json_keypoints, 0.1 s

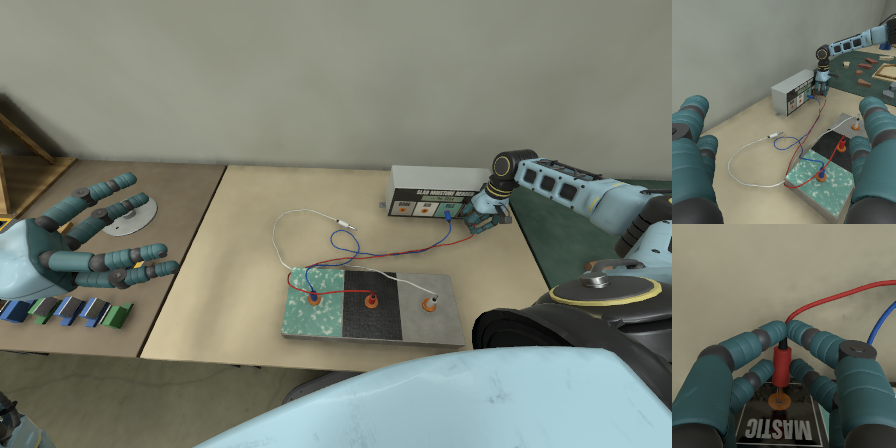R 378 -567 47, -8 3 -100, 34 94 0, 0, tips 19 -5 130, 19 8 131, -19 12 131, -19 -16 131. L 373 140 402, 30 -94 -16, -95 -30 -4, 112, tips 19 66 131, 19 -66 131, -19 -66 131, -19 66 131. Base. Camera 120 -26 650, 55 -20 -81, -34 -94 0
{"right": {"points": [388.0, -570.1, 166.5, 374.6, -575.9, 46.9, 381.3, -557.1, 46.9], "thumb": [18.7, -4.8, 129.8], "index": [18.6, 8.3, 130.9], "middle": [-18.6, 11.6, 131.4], "ring": [-18.6, -16.1, 130.8]}, "left": {"points": [336.3, 252.4, 420.3, 309.8, 119.8, 398.7, 435.3, 159.3, 404.5], "thumb": [18.6, 66.1, 131.0], "index": [18.6, -66.1, 131.0], "middle": [-18.6, -66.1, 131.0], "ring": [-18.6, 66.2, 131.0]}, "base": [0.0, 0.0, 0.000]}

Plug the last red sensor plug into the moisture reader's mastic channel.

{"right": {"points": [383.9, -568.3, 168.0, 379.8, -577.2, 48.0, 387.5, -558.7, 48.0], "thumb": [18.7, -3.5, 129.3], "index": [18.6, 4.7, 129.2], "middle": [-18.6, 6.0, 129.5], "ring": [-18.6, -11.5, 129.7]}, "left": {"points": [336.5, 252.0, 420.3, 310.1, 119.5, 398.6, 435.6, 159.0, 404.4]}, "base": [0.1, 0.0, 0.000]}
